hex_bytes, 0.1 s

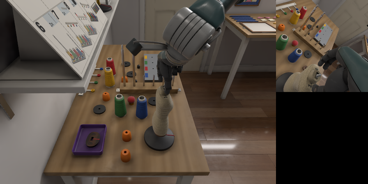R 80 318 427, 5 100 2, -6 -2 100, 44, tips 15 17 125, 24 76 125, 6 76 125, -10 40 66, -22 39 59. Base. Camera 591, 0 63 77, 100 1 0

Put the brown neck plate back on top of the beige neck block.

7FE8037928008008008A5800800800800800800800800800800800800800800800800800800
